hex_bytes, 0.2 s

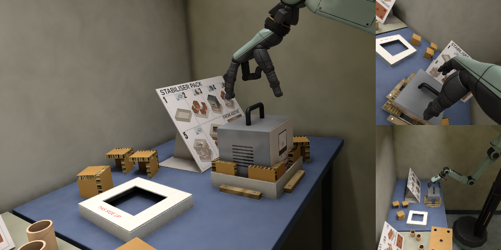R 165 103 790, 3 100 0, -82 2 58, 115, tips 19 -12 148, 30 125 149, 8 125 150, -13 47 84. Base. Camera 354, -2 22 98, 99 10 0

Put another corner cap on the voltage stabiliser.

7E37FF7CE7FF7FF7E408280085D80E8017C58087FC7DD7FE8018117DC800800800
